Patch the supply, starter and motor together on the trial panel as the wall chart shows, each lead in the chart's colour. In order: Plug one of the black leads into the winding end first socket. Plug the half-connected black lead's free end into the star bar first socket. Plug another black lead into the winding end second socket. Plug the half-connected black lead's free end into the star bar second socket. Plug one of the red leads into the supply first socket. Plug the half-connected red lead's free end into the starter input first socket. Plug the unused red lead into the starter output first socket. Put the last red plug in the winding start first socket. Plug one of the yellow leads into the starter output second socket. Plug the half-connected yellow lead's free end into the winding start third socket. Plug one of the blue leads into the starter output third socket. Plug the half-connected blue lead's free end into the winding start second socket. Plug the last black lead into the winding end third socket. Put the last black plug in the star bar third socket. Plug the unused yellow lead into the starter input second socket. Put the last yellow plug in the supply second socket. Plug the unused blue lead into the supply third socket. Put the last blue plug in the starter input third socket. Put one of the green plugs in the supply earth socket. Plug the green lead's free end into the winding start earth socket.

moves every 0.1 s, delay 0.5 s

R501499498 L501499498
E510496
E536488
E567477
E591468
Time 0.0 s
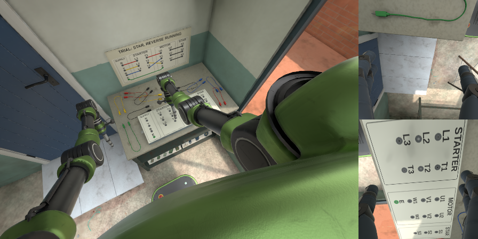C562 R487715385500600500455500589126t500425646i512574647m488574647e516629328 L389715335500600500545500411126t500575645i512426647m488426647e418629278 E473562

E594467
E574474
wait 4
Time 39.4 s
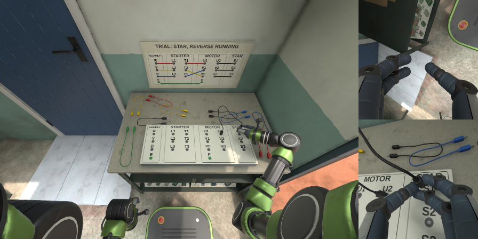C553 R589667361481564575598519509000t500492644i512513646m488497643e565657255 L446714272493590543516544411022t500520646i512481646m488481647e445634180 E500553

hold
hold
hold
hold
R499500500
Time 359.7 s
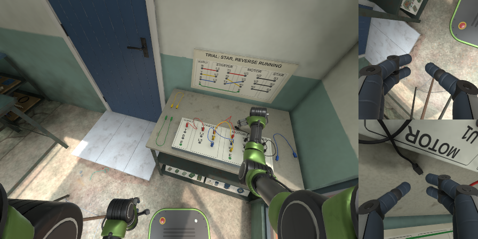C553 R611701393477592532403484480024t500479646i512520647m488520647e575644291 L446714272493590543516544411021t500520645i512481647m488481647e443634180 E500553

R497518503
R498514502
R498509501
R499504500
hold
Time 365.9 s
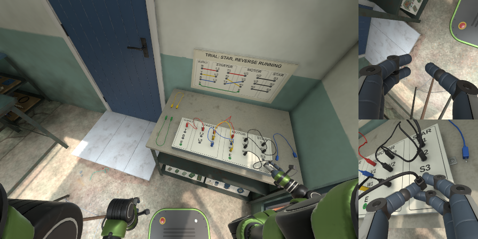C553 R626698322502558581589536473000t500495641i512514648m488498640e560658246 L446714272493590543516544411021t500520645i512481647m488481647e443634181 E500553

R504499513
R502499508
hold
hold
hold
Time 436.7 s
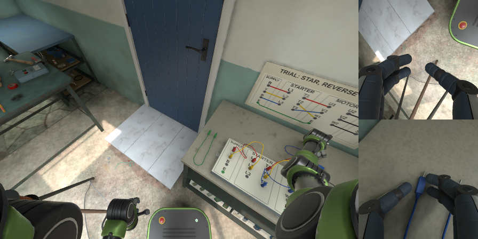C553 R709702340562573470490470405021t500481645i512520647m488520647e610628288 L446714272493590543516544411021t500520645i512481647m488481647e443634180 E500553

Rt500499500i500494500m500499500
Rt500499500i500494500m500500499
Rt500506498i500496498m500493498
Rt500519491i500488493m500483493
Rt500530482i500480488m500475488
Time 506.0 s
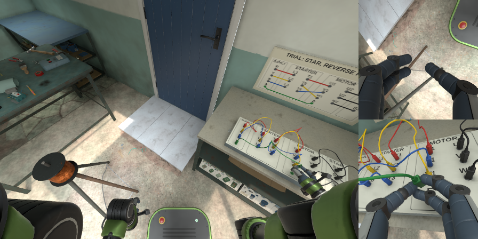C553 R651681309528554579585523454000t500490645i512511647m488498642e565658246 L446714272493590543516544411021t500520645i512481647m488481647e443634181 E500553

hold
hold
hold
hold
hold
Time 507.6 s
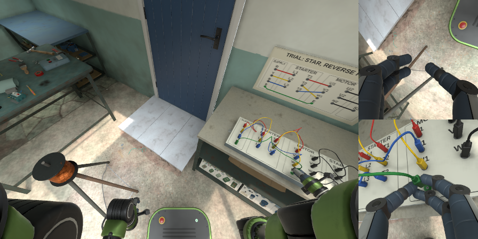C553 R651685307523568570575534443000t500490645i512511647m488498642e567658246 L446714272493590543516544411021t500520645i512481647m488481647e443634181 E500553

R500507500
R500508501
R500510501t500512495i500479490m500498499
R500511502t500516492i500477488m500495497
R500512503t500519490i500475486m500493496
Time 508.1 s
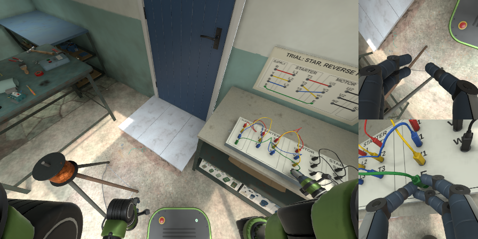C553 R651688307522569569575534443000t500490645i512511647m488498642e567658246 L446714272493590543516544411021t500520645i512481647m488481647e443634181 E500553

R500512503t500522488i500473485m500491495
R500512502t500524486i500471483m500490494
R499513502t500527484i500469482m500489493
R500511502
Rt500526485
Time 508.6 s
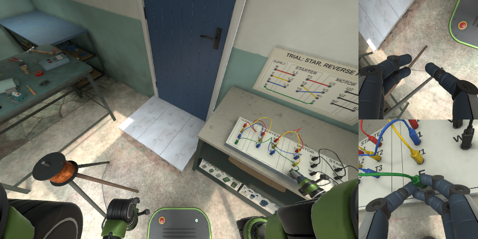C553 R651690307522568570575534443000t500490645i512511647m488497642e567658246 L446714272493590543516544412021t500520645i512481647m488481647e443634181 E500553

Rt500529481i500472486
R499510502
hold
hold
R499506500t500515492i500485494m500495497
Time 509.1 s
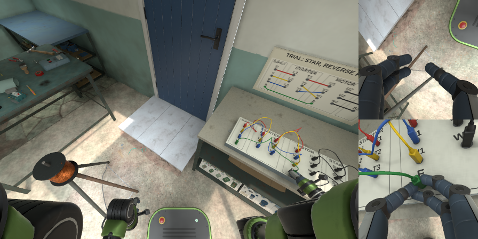C552 R652692308523568570575534443000t500491644i512511646m488495641e568658246 L447714272493590543516544412021t500520645i512481647m488481647e444634181 E500553

R498503498t500499500i500499500m500500501
R498502498t500498500i500501500m500502500
Rt500498500i500503500m500503500
Rt500497500i500503500m500504500
Rt500493501i500506500m500515503
R499497500i500506499m500518504
R499495500t500495501m500517504
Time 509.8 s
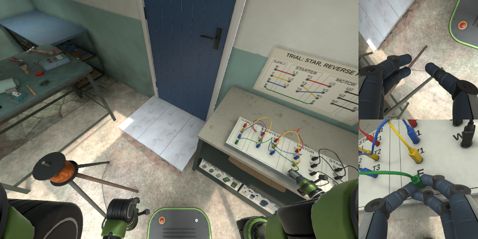C553 R652692307523568569575534443000t500489644i512512647m488495641e567658246 L446714272493590543516544412021t500520645i512481647m488481647e443634181 E500553

R499494499t500497501i500501500m500516505
R499492498m500515505
R498488494m500514504
R497482490t500499500m500512503
R495475485m500505501
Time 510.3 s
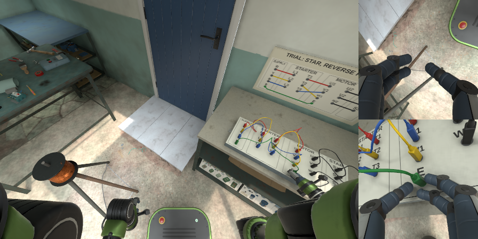C553 R651692307522569569575534443013t500483645i512519647m488506642e567658246 L446714272493590543516544411021t500520645i512481647m488481647e443634181 E500553

R493469480m500497500
R492466477m500494499
R491466477499500500500t500495500i500505500m500500499
R490472483491502502500t500486500i500513500m500510499
R489480491481505504500t500482501i500518500m500517500
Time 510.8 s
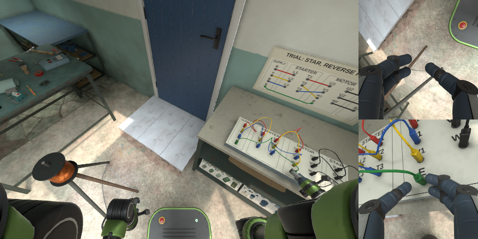C553 R650687304522569569575534443025t500480645i512519647m488525648e565658245 L446714272493590543516544411021t500520645i512481647m488481647e443634181 E500553

R488484499471511506500t500486500m500514500
R488482505464516506500t500492500
R489476518461520504500
R489471532461522501500
R480472548466518497500
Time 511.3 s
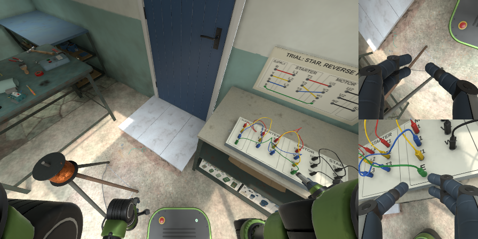C553 R647676297522572566574532441037t500472645i512526647m488526647e564658245 L446714272493590543516544411021t500520645i512481647m488481647e443634181 E500553

R468477560471512495500
R454486563477504493500
R443493561481498492500
R434501552484492491500
R427507543486488491500
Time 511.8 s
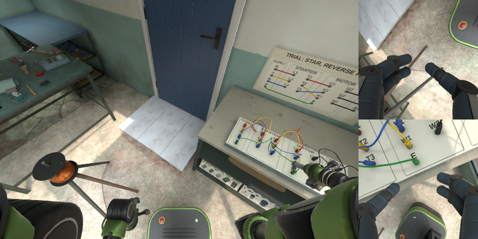C553 R643669301526594520557502418059t500461646i512537647m488537647e567658248 L446714272493590543516544412021t500520645i512481647m488481647e443634181 E500553

R422513531487485491500
R419518520487482491500
R419523505487479490500
R421527492487477489500
R427531476486474489500
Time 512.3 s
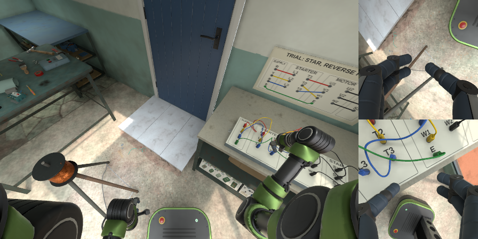C553 R625665323536593491553471420059t500461646i512537647m488537647e569657258 L446714272493590543516544411021t500520645i512481647m488481647e443634180 E500553

R434534463486472489500
R446536449485470490500
R458536438485468491500
R471536429484467493500
R482533424484467495500
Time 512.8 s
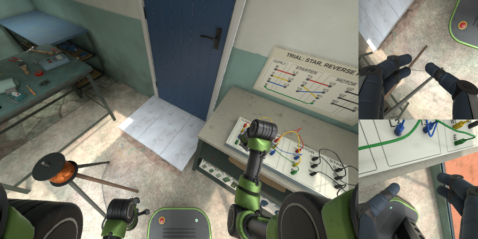C553 R595673328552584486565450443059t500461646i512537647m488537647e560658254 L446714272493590543516544411021t500520645i512481647m488481647e443634180 E500553

R491531421483467497500
R496529420483466500500
R497528422482465504500
R495528427481463509500
R490528442482461512500
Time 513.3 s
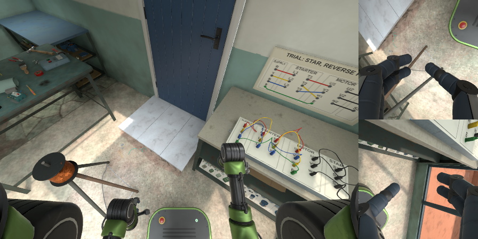C553 R577686307567574495573433483059t500461646i512537647m488537647e558657228 L446714272493590543516544411021t500520645i512481647m488481647e443634181 E500553

R483529461484459515500
R478530484488457516500
R474529501491456516500
R472527511495455515500
R472524512499455513500
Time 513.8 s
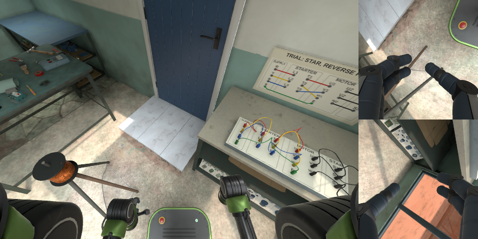C553 R575698279564576509571437533059t500461646i512537647m488537647e564645197 L446714272493590543516544412021t500520645i512481647m488481647e443634181 E500553

R475519506502458512500
R478514497504463511500
R482508490504471510500
R486505488504478509500
R491502490503486506500
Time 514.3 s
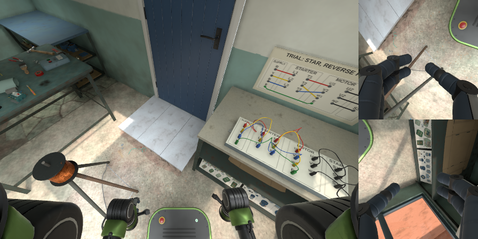C553 R566709274537589527548456576059t500461646i512537647m488537647e564639188 L446714272493590543516544411021t500520645i512481647m488481647e443634181 E500553

hold
hold
R499500500
hold
hold
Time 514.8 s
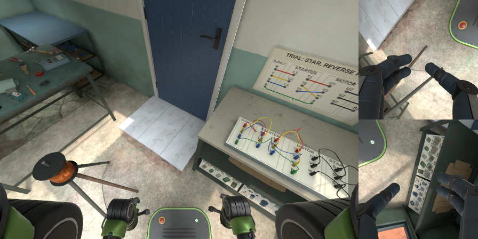C552 R557714273510590542518457588059t500461646i512537647m488537647e562635183 L446714272493590543516544412021t500520645i512481647m488481647e443634181 E500553

hold
hold
hold
hold
hold
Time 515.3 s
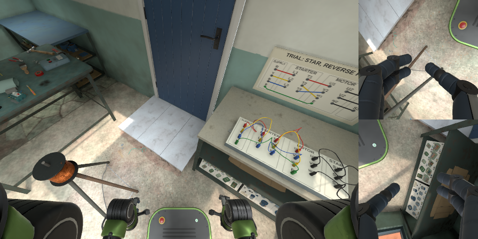C553 R557714272506590543515456589059t500461646i512537647m488537647e560634181 L446714272493590543516544412021t500520645i512481647m488481647e443634181 E500553

hold
hold
hold
hold
hold
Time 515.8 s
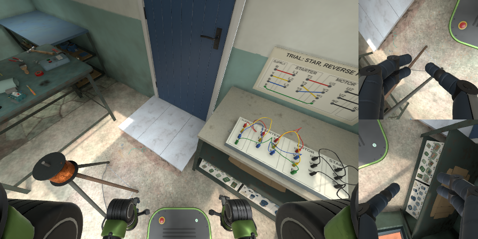C553 R557714272506590543515456589059t500461646i512537647m488537647e560634181 L446714272493590543516544412021t500520645i512481647m488481647e443634181 E500553

hold
hold
hold
hold
hold
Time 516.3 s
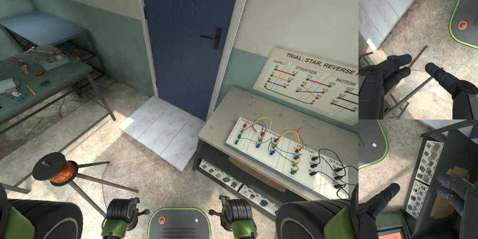C553 R557714272506590543515456589059t500461646i512537647m488537647e560634181 L446714272493590543516544412021t500520645i512481647m488481647e443634181 E500553

done
